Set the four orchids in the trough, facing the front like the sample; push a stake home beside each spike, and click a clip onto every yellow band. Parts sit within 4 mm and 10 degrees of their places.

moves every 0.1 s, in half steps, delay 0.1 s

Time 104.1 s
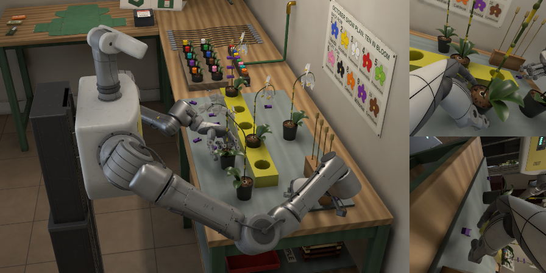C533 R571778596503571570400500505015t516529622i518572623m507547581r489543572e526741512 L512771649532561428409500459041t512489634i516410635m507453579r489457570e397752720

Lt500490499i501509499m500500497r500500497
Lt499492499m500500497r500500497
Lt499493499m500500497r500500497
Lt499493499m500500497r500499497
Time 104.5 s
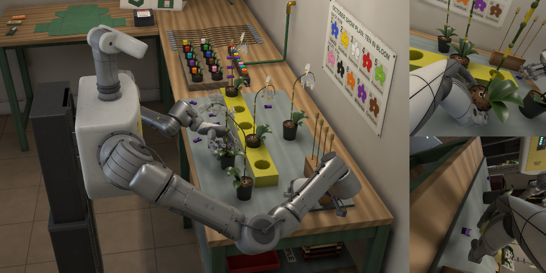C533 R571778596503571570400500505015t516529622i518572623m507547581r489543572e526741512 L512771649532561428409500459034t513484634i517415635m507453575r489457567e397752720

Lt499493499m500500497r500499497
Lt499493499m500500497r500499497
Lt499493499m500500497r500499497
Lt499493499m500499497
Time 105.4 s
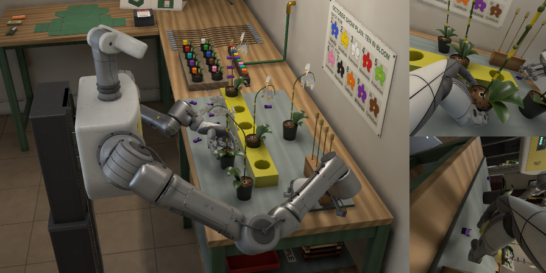C533 R571778596503571570400500505015t516529622i518572623m507547581r489543572e526741512 L512770649532562428409500459035t513484633i517415635m507451568r489453560e400747724

L497468503500496500500t499493499e552396564
L494470528500488500500t499492499e521406547
L490476555499480499500t499492499e481428524
L488482582499478499500t500492499e453434512
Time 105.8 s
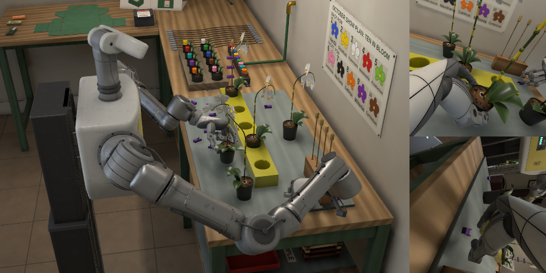C533 R571778596503571570400499505015t516529622i518572623m507547581r489543572e526742512 L512764655538562431412500452035t513484633i517415635m507451568r489453560e403728734

L487484600500478500500t500492499
L490484609500480500500t500492499
L492484609500478500500t500493499
L492484609500472500500t500493499e445468490
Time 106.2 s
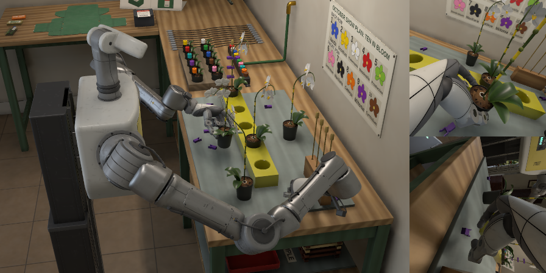C533 R571778596503571570400500505015t516529622i518572623m507547581r489543572e526741512 L510761674546561436419500441035t513484633i517415635m507451568r489453560e393717734

L494482607501464499500t500493499e455480488
L498480595501454499500t500492499
L502478579501448499500t500492499
L507480558500444500500t500492499
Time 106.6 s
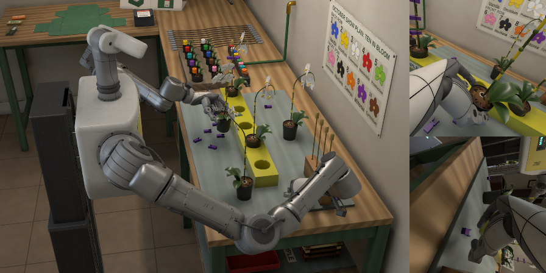C533 R571778596503571570400500505015t516529622i518572623m507547581r489543572e526741512 L510758696562561451438500422035t513484633i517415635m507451568r489453560e383712732

L511482545500444500500t500493499e538544504
L514484537500444500500t500493499e561552507
L517484534500444500500t500493499e572582499
L521484535501444501500t500492499e584620482
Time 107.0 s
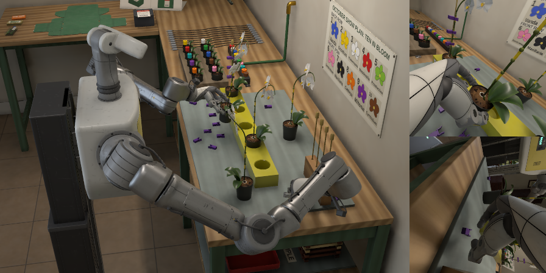C533 R571778596503571570400500505015t516529622i518572623m507547581r489543572e526742512 L514754708577561482477500403035t513484633i517415635m507451568r489453560e392724732

L525488540501444501500t500492499e595640465
L532492552501444501500t500492499e605636452
L538498564500446500500t500493499e608602458
L539504571499452501500t500493499e601558474
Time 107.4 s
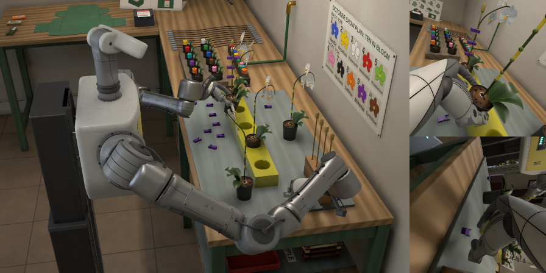C533 R571778596503571570400500505015t516529622i518572623m507547581r489543572e526741512 L521752721578561513516500401035t513484633i517415635m507451568r489453560e411749725

L536508568499458501500t500493499e584530485
L527512552500468500500t500492499e564522485
L515514533501476501500t500492499e545528478
L507512513t500492499e528526480
